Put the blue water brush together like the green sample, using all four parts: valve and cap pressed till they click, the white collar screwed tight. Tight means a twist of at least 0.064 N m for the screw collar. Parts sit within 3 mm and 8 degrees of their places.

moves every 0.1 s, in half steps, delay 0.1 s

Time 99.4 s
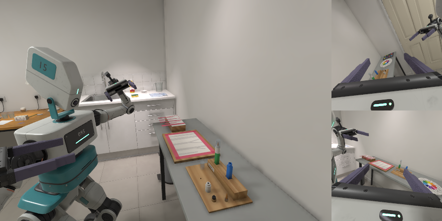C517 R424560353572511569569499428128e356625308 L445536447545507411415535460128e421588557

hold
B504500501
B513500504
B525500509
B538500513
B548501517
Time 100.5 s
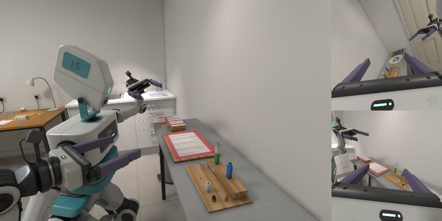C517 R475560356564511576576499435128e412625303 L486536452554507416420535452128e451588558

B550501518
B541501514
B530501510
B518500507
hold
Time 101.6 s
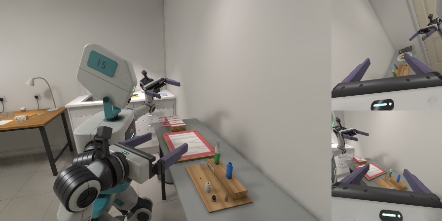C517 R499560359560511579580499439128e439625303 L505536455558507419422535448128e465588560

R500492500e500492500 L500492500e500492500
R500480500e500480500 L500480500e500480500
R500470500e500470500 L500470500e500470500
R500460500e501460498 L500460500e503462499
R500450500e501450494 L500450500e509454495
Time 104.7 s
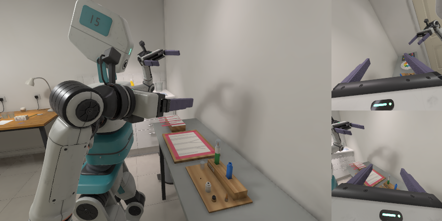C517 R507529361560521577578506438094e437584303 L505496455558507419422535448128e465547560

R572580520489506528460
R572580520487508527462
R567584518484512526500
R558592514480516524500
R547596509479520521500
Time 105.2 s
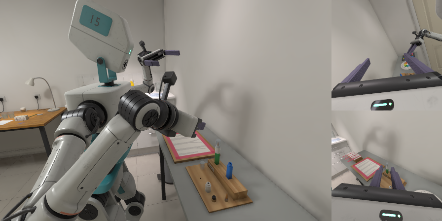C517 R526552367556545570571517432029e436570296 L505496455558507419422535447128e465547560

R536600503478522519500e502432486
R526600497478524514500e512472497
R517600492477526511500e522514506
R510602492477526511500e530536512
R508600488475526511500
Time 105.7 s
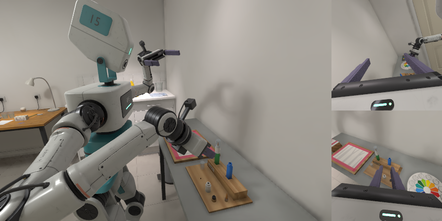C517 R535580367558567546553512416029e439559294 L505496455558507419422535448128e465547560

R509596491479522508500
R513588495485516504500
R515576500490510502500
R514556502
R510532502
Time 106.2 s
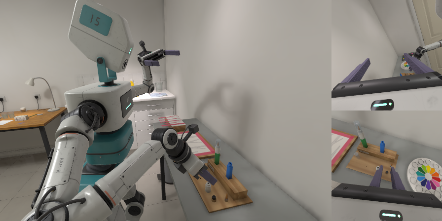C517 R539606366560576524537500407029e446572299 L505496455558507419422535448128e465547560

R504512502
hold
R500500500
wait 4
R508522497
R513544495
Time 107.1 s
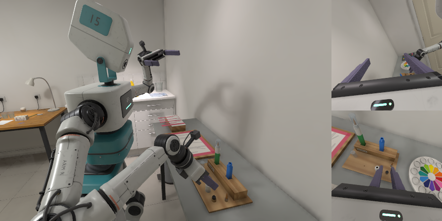C517 R540610366560576523536500407029e446575300 L505496455558507419422535448128e465547560

R514552498
R513552500
R511542501
R506528501
R502512501
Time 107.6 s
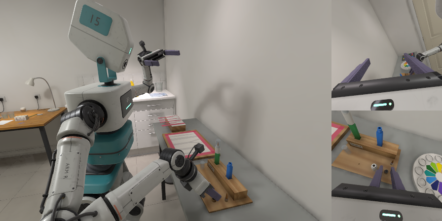C517 R544623366560576523536500407029e445581303 L505496455558507419422535448128e465547560

hold
hold
R500500500500500500471
hold
hold
hold
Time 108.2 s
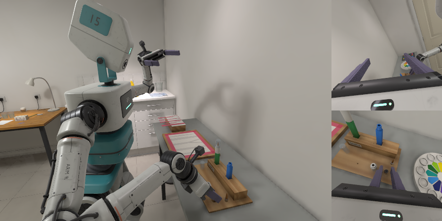C517 R544624366560576523536500407018e445581303 L505496455558507419422535448128e465547560

hold
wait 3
R500484500
R500464500500502500500
R503448503500506500500
R507440508500512500500
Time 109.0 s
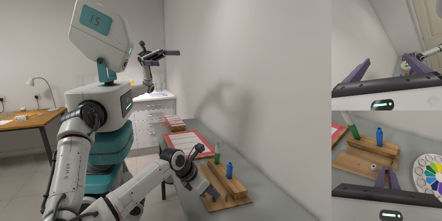C517 R544620366560576523536500407012e446580303 L505496455558507419422535448128e465547560

R515438520500514500500
R520444529500516500500
R526450539500516500500
R533452548500518500500
R534452551500518500500
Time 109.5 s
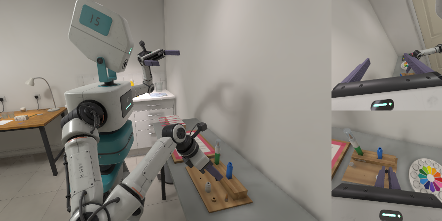C517 R548605372563576515523500403012e461583310 L505496455558507419422535448128e465547560

R528456548498516499500
R521468536498510499500
R516480523501504498500
R508492510
R501498503
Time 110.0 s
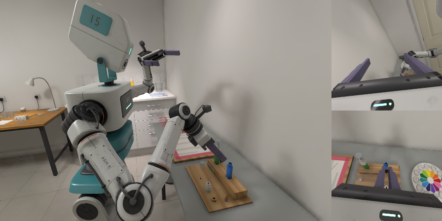C517 R555595383564576507511499401012e479584325 L505496455558507419422535448128e465547560

hold
hold
hold
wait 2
R519500502
R538502504
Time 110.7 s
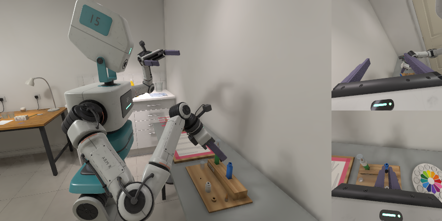C517 R556594384565576507511500401012e479584325 L505496455558507419422535448128e465547560

R546502506
R541504506500500500500
R525508503
R508514502
R500516500
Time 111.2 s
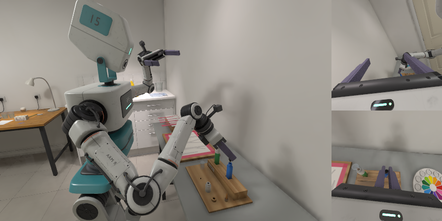C517 R565596385564576507511500401012e483583329 L505496455558507419422535448128e465547560

R498516499
R500514500
R500514500
hold
hold
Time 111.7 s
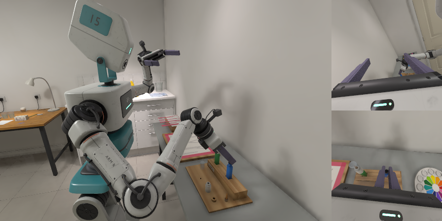C517 R565600385565576507511500401012e481584328 L505496455558507419422535448128e465547560

hold
R500510500499500502500
R500516500500500504500
R498524499
R498530499499500506500
R496536498498500508500
R496542498498500510500
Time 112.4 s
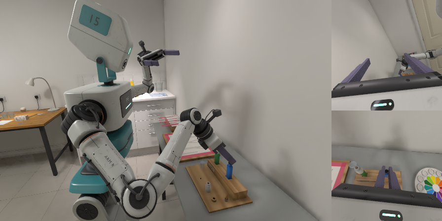C517 R565600385565576507511500401012e481585328 L505495455558507419422535448128e465547560

R496544500
R496542500
hold
hold
R496528498498500508500
R498516499499500506500
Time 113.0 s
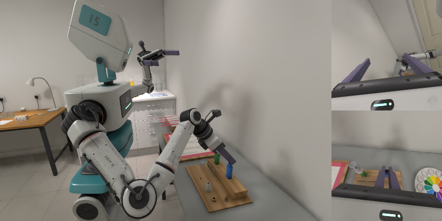C517 R565600385565575507511500401012e481585328 L505496455558507419422535448128e465547560

R500508500500500504500
R500502500499500502516
hold
hold
R500500500
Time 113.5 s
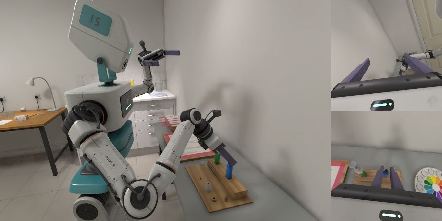C517 R565600385565576507511499401029e481585328 L505496455558507419422535448128e465547560

hold
R500498500
hold
hold
R478496499
R459492494
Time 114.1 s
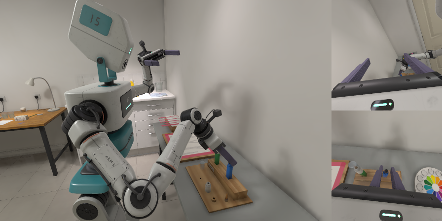C517 R565600385565576507511499401028e481584328 L505496455558507419422535448128e465547560

R455498483500498500500
R461508471
R473524450501496498500
R484538431
R489548429501496498500
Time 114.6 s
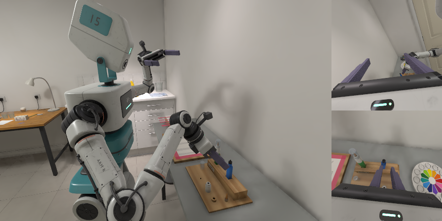C517 R555601378565575508513499401028e471585319 L505496455558507419422535448128e465547560

R491550439501496498500
R494544460
R498534481
R501520494500500500500
hold
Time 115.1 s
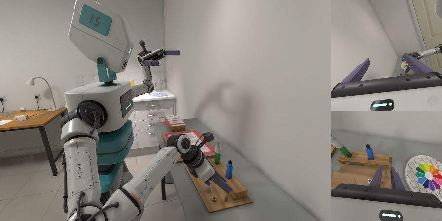C517 R553613364566575510515500401028e456584308 L505496455558507419422535448128e465547560

R500502500500500500500
hold
hold
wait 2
R503518499
R506538501
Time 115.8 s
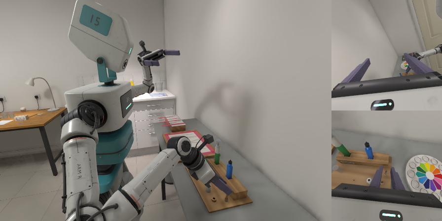C517 R553615364566574510515500401028e455584308 L505496455558507419422535448128e465547560

R510546502
R508544502
R506534501
R504522500
R502512501
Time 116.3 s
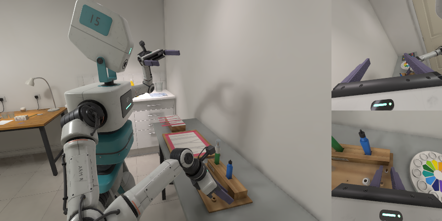C517 R555626364566575510515500401028e454588310 L505496455558507419422535448128e465547560

hold
hold
R500500500500500500481
hold
hold
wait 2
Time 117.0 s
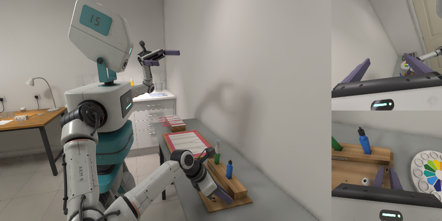C517 R555627364566574510516500401011e454588310 L505496455558507419422535448128e465547560

R500500500500500500497
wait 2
R500478500
R500454500
R500434509500502500500
R501420522
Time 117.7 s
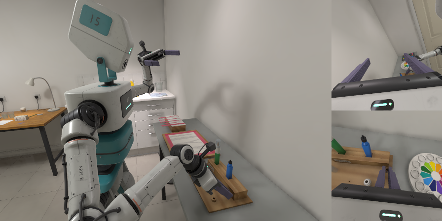C517 R555620365566574510515500401011e455587310 L505496455558507419422535448128e465547560

R499420539500504500500
R497426554
R498430561500504500500
R498436561
R500452548500502500500
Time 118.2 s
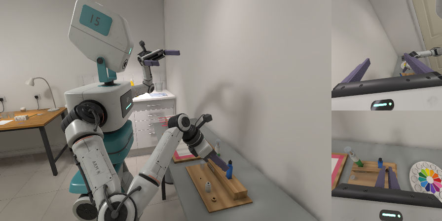C517 R555599378566574508512500401011e470585318 L505496455558507419422535448128e465547560

R501468531
R500486515
hold
R500500500
hold
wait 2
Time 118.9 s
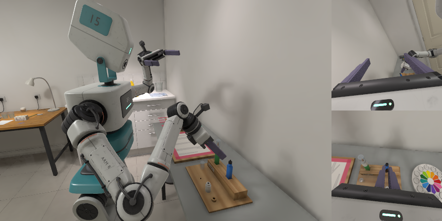C517 R555593384566574508511500401011e478584324 L505496455558507419422535448128e465547560

hold
R519500502
R538500504
R544500505
R542502504
R528508502
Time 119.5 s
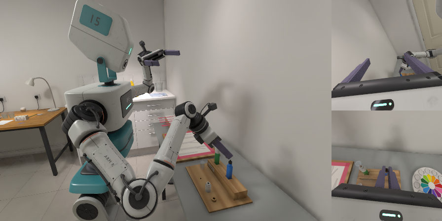C517 R562593385566575508511500401011e481583327 L505496455558507419422535448128e465547560

R513512501
R502516501
R500516500
R500514500
R500514500
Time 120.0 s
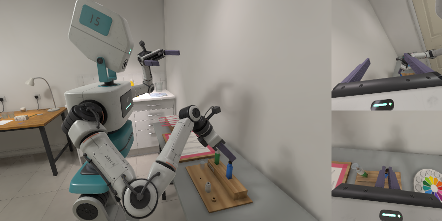C517 R565597385566574508511500401011e481584328 L505496455558507419422535448128e465547560

hold
R500502500
hold
hold
R500502500500500500516
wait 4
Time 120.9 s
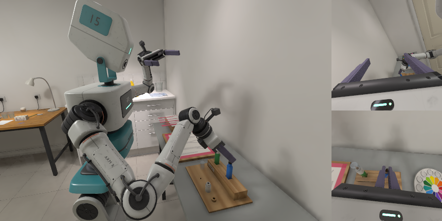C517 R565598385567574508511500401019e480585328 L505496455558507419422535448128e465547560

hold
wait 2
R485496500499500502511
R468494498498496504500
R462496496494490513500
R464500497491484520500
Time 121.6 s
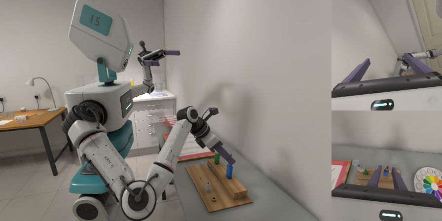C517 R560598385564576508514499401038e480583326 L505496455558507419422535448128e465547560

R467504496489480524500
R466510493490478526500
R469518490491480524500
R474522490489480524500e508478493
R474526490488478525500e511468490
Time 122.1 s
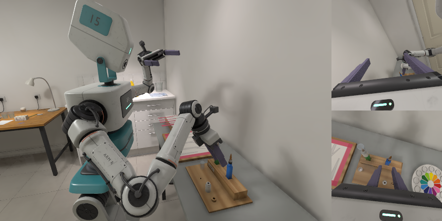C517 R552600383546588510531495405038e482579325 L505496455558507419422535448128e465547560

R475524488491480524500e509466486
R475526488491480524500e509468491
R475526488489480524500e511466494
R477526487489480524500e513470500
R479526488489480524500e514470502
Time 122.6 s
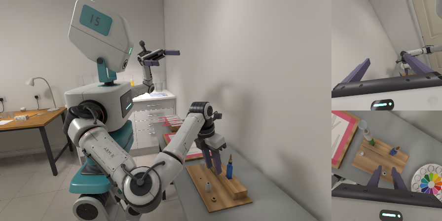C517 R545607380522597507550495414038e485570322 L505496455558507419422535448128e465547560

R480526491491480524500e516474508
R482526492492482523500e518478513
R487526494493486515500e510486507
R495524497497494507500e504492502
R498516499
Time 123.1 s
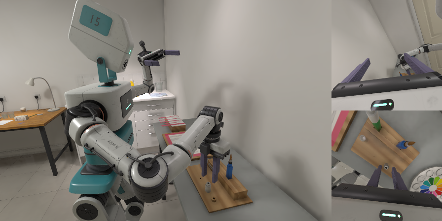C517 R540614377501600501565500424038e488564324 L505496455558507419422535448128e465547560

R500506500500500500500
hold
hold
hold
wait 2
R498514499
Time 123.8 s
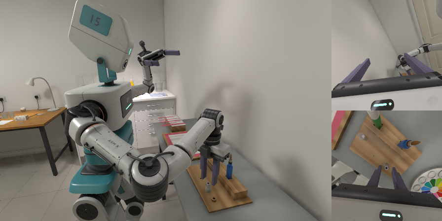C517 R540616377500600500566500424038e489564324 L505496455558507419422535448128e465547560

R498530499
R498536499
R500532500
R500524500
R500518500
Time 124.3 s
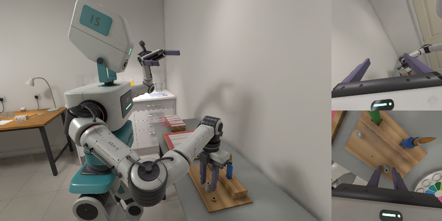C517 R539624377500600500565500424038e487567324 L505496455558507419422535448128e465547560

R500510500
hold
hold
R500500500500500500479
hold
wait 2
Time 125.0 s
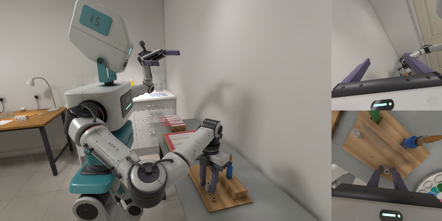C517 R539626377500600500565500424025e487568324 L505496455558507419422535448128e465547560

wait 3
R500500500500500500494
hold
hold
R500478500
R500456500500496500500
R504446500500484500500
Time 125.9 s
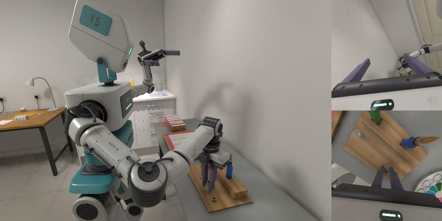C517 R540622377501600500566500425022e487567324 L505496455558507419422535448128e465547560

R509446500500472500500
R517446501500466500500e518458508
R524448505499464502500e519452511
R531452505500462500500
R533456504500462500500e521458521
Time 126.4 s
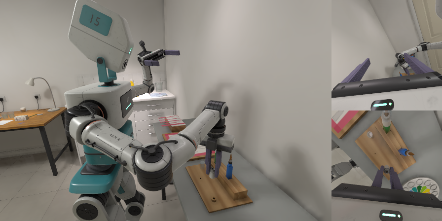C517 R544608377500600500585500447022e491557325 L505496455558507419422535448128e465547560

R538456504500464500500e520454523
R540456503501464498500e518462524
R540458505501464498500
R538458504498464499500
R538458504498462499500
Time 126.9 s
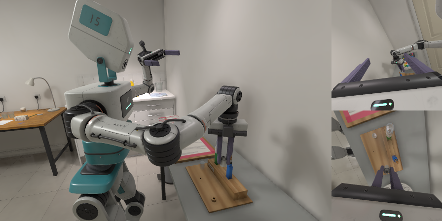C517 R554596379500600501598500480022e497547332 L505496455558507419422535448128e465547560

R538460504501464498500e517460534
R534464503501476498500e512458530
R528470502499486497500
R514484502
R504496500500498500500
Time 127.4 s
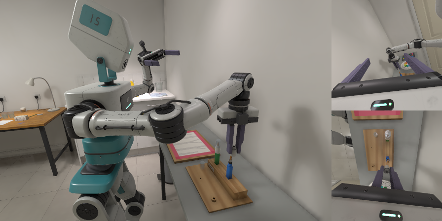C517 R563586380500600501600500504022e501537342 L505496455558507419422535448128e465547560

hold
hold
hold
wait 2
R500502515
R499504530
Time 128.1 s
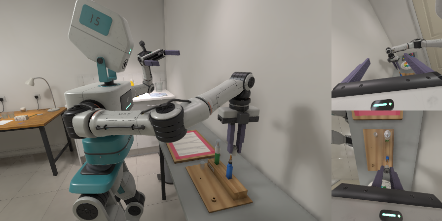C517 R563586380500600501600500504022e501537342 L505496455558507419422535448128e465547560

R499518526
R499530511
R498534504
R499528502
R500516500
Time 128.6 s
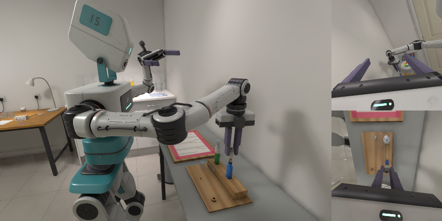C517 R563592385500600501600500504022e502540344 L505496455558507419422535448128e465547560

hold
hold
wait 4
R502502501
R502506501
R500510500
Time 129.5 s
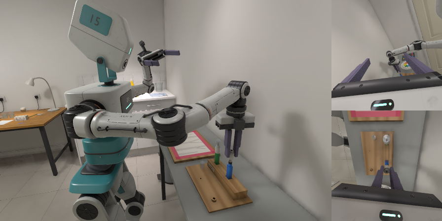C517 R563594385500600501600500504022e502541344 L505496455558507419422535448128e465547560

R500510500
R500508500
R500506500
R500504500
hold
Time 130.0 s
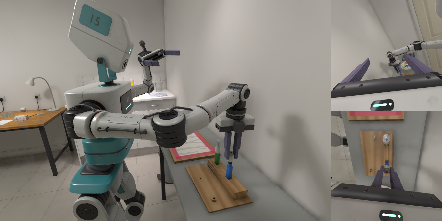C517 R563596385500600501600500504022e502542344 L505496455558507419422535448128e465547560

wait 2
R500502500
hold
R501504498
R501504498
R500504500
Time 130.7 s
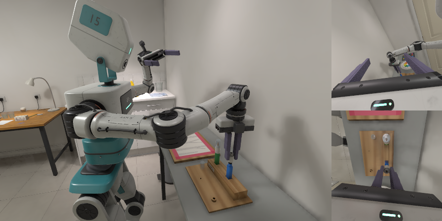C517 R563597385500600501600500504022e502542344 L505496455558507419422535448128e465547560

R500504500
R500508500
R500510500
R500510500
R500508500
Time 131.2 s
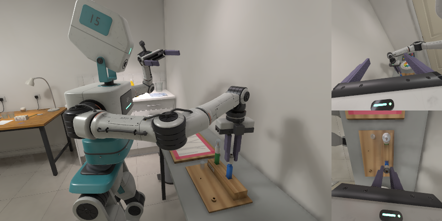C517 R563599384500600501600500504022e502543343 L505496455558507419422535448128e465547560

R500510500
R500510500
hold
hold
R500502500500542500500
